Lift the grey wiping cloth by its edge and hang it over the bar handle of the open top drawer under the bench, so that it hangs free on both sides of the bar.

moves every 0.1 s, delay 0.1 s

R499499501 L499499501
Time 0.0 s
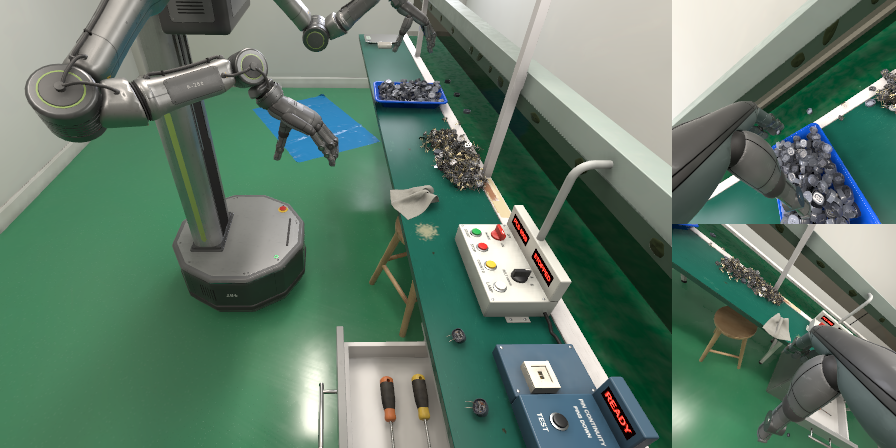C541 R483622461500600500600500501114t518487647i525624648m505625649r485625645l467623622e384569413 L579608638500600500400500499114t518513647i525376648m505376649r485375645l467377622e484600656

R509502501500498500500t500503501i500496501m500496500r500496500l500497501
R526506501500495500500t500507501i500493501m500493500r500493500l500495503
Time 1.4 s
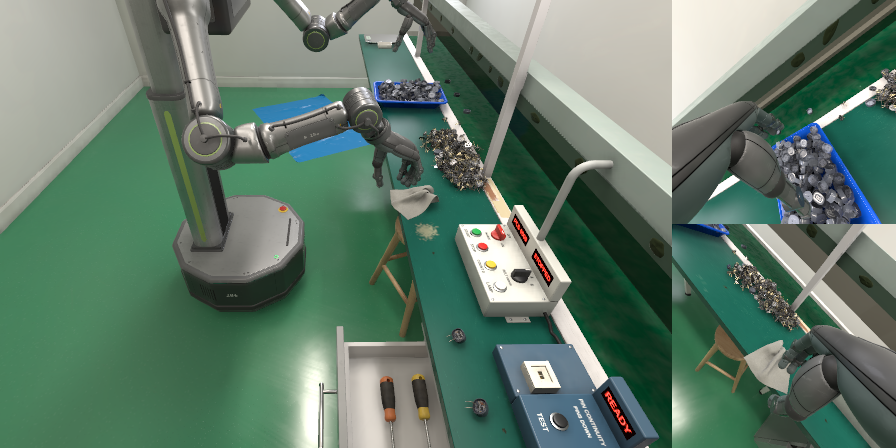C541 R542640460499600501591501541045t518524648i525587649m505587649r485588645l467591630e435600435 L579608638500600500400500499114t518513647i525376648m505376649r485375645l467377622e484600656

R556524500500490499500t500503499i500496499m500499499
R547521500500491499500t501511498i500494499m500497499
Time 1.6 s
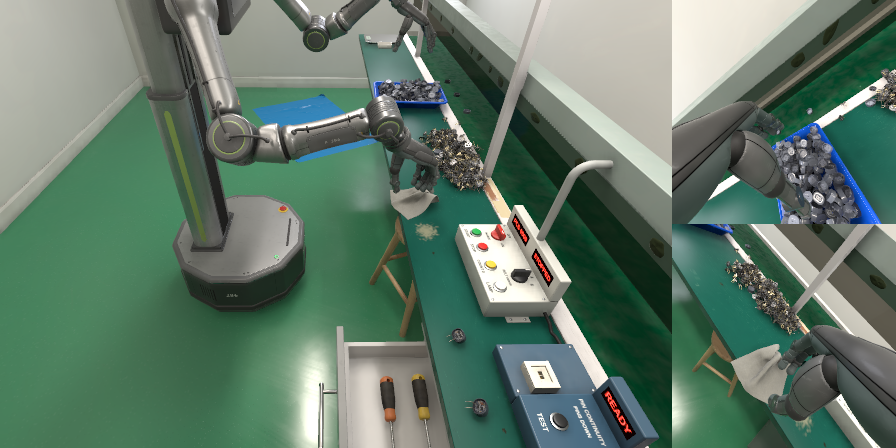C541 R553644460499600501588501547042t518525648i525585649m505585649r485585645l467589630e446601440 L579608638500600500400500499114t518513647i525376648m505376649r485375645l467377622e484600656

R532515500499494498500t500501500i500499500m500500501
R517507500i500502501m500500501
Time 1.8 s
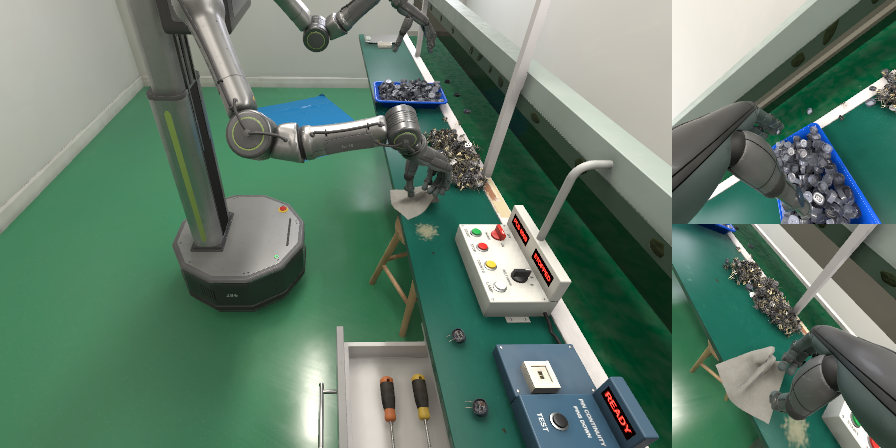C541 R561648460499600501586500552034t518531647i525581649m505584648r485585645l467588630e455600445 L579608638500600500400500499114t518513647i525376648m505376649r485375645l467377622e484600656

hold
hold
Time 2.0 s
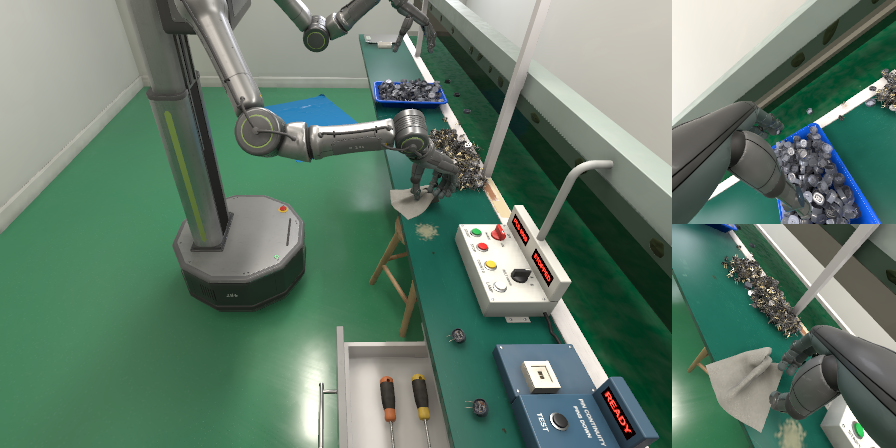C541 R564649460500600500585500553038t518528648i525584649m505585649r485585645l467588630e460599447 L579608638500600500400500499114t518513647i525376648m505376649r485375645l467377622e484600656

hold
R499500500500500500500
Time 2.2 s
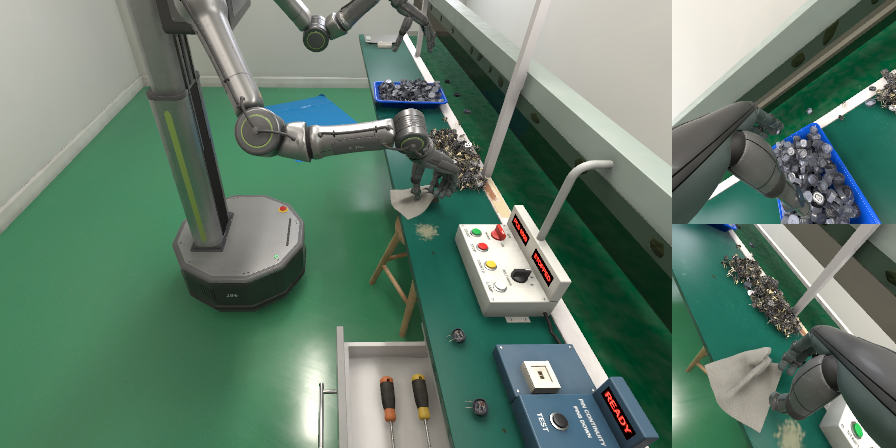C541 R564649460500600500585500553039t518527648i525584650m505585649r485585645l467588630e460599447 L578608638500600500400500499114t518513647i525376648m505376649r485375645l467377622e483600656

R499499501
R499501501
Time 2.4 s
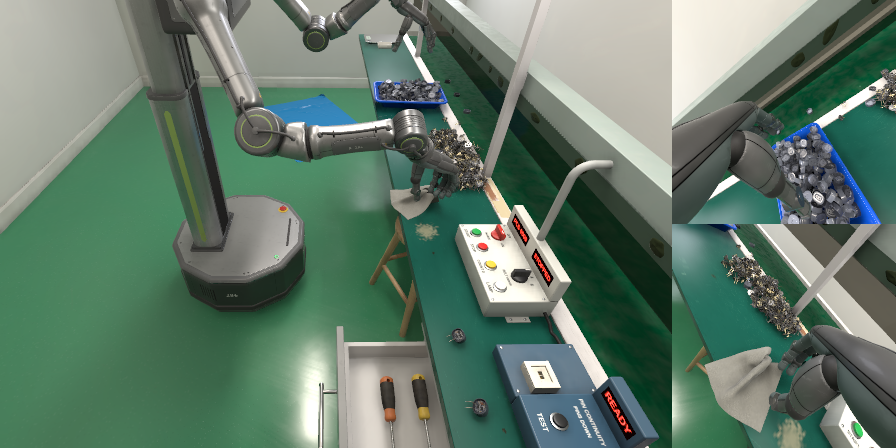C541 R564650460500600500585500553039t518527648i525584650m505585649r485585645l467588630e460599447 L579608638500600500400500499114t518513647i525376648m505376649r485375645l467377622e483600656

R498510502
R497521503
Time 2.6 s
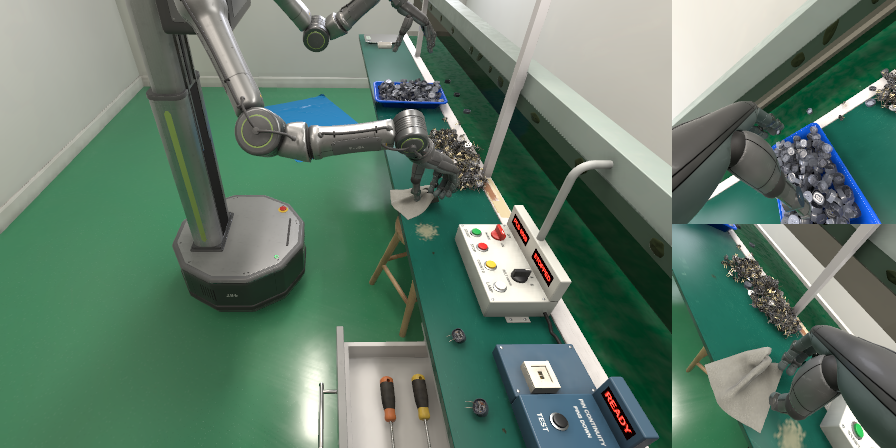C541 R564650460500600500585500553039t518527648i525584650m505585649r485585645l467588630e460599447 L579608638500600500400500499114t518513647i525376648m505376649r485375645l467377622e484600656

R497527504
R498526503
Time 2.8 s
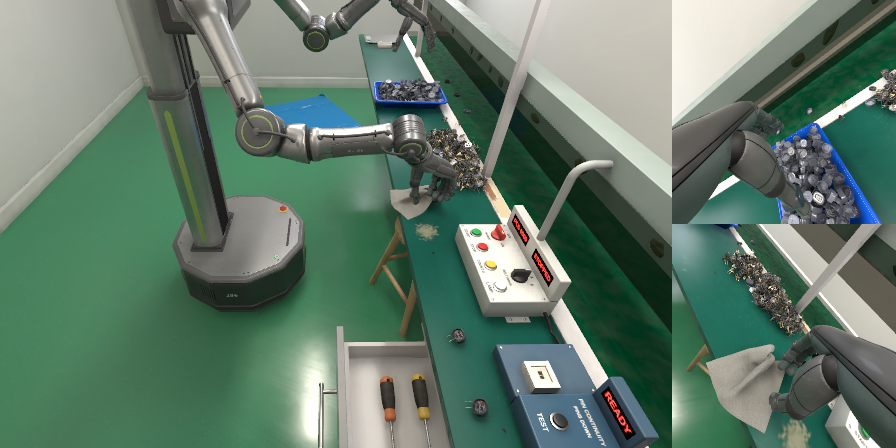C541 R564654460500600500585500553039t518527648i525584650m505585649r485585645l467588630e460600448 L579608638500600500400500499114t518513647i525376648m505376649r485375645l467377622e484600656

R499517502
hold
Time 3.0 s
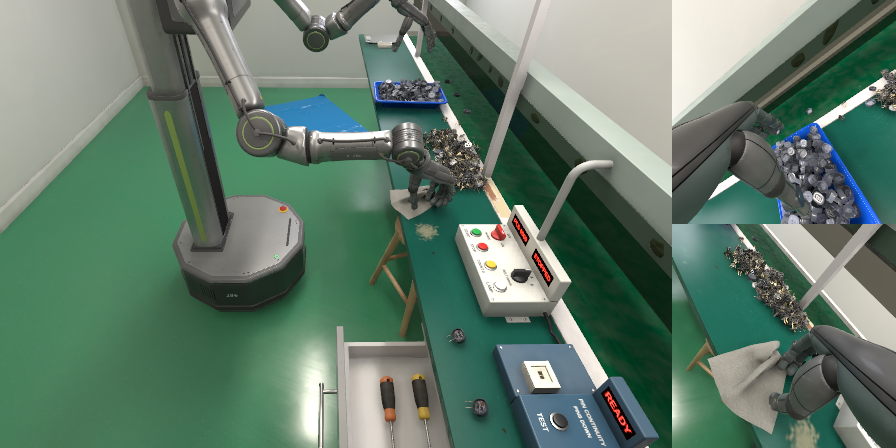C541 R564659461500600500585500553039t518527648i525584650m505585649r485585645l467588630e460602450 L579608638500600500400500499114t518513647i525376648m505376649r485375645l467377622e484600656

hold
Ri500501500
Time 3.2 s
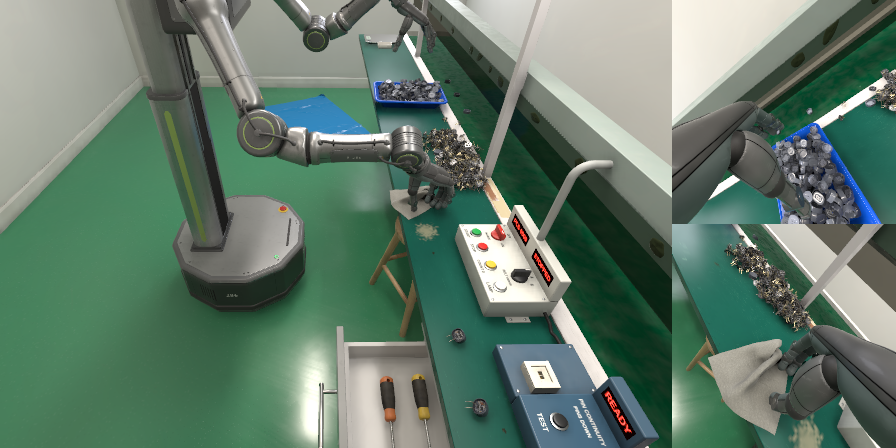C541 R564660461500600500585500553039t518527648i525584650m505584649r485585645l467588630e460602451 L579608638500600500400500499114t518513647i525376648m505376649r485375645l467377622e484600656

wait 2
R499500501i500501500
R499501501
Ri500502500
hold
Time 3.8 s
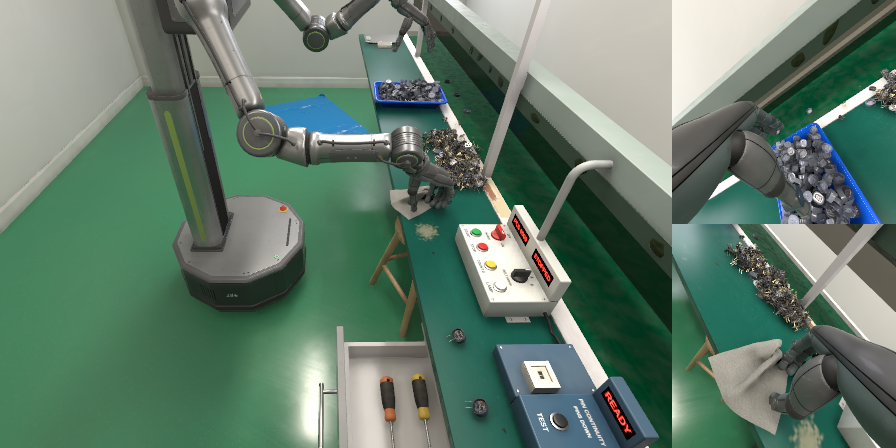C541 R564660461500600500585500553039t518527648i525584649m505584649r485585645l467588630e460602451 L578608638500600500400500499114t518513647i525376648m505376649r485375645l467377622e484600656

Rm500501500
R499502500
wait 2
Rt500504500i500497500m500496500r500496500l500496500
Rt500505500i500496500m500495500r500495500l500495500
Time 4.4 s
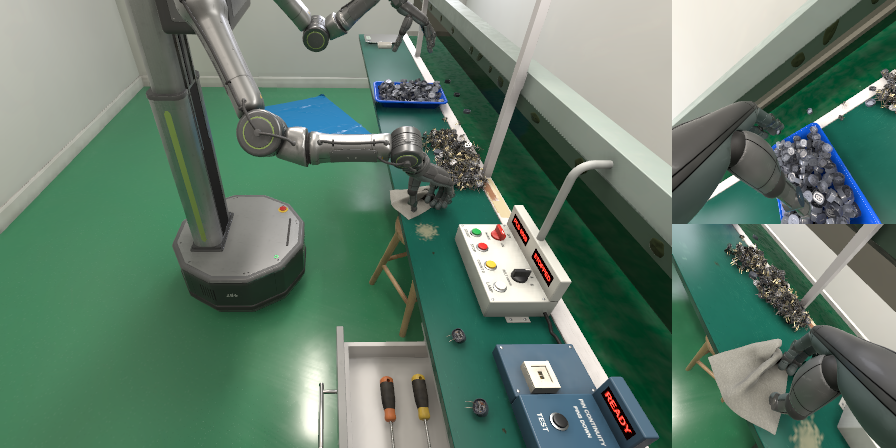C541 R564660461500600500585500553039t518527648i525584649m505584649r485585645l467588630e460602451 L578608638500600500400500499114t518513647i525376648m505376649r485375645l467377622e484600656

Ri500496500m500495500r500495500l500495500
R498501501t500506500i500496500m500495500r500495500l500495500
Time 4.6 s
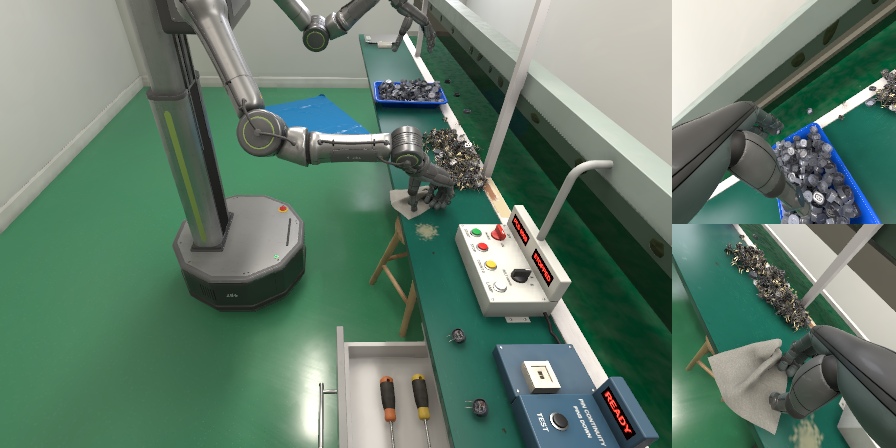C541 R564660461500600500585500553035t518528648i525581649m505580649r485581645l467584630e460602451 L578608638500600500400500499114t518513647i525376648m505376649r485375645l467377622e484600656

R499501501t500506499i500496500m500495500r500495500l500495500
Rt500507499i500496500m500495500r500495500l500495500
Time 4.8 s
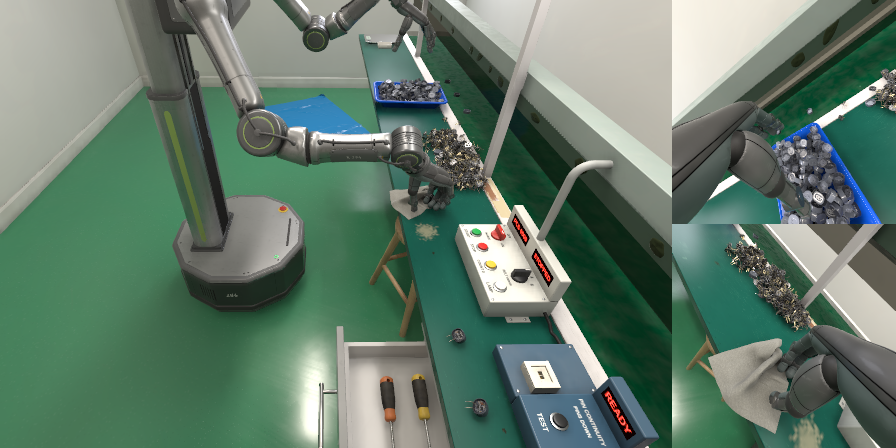C541 R564660461500600500585500553031t518529649i525579649m505578649r485578645l467581630e460602451 L578608638500600500400500499114t518513647i525376648m505376649r485375645l467377622e484600656

Rt500507499i500495500m500495500r500495500l500495500
R498502500m500495500r500495500l500495500
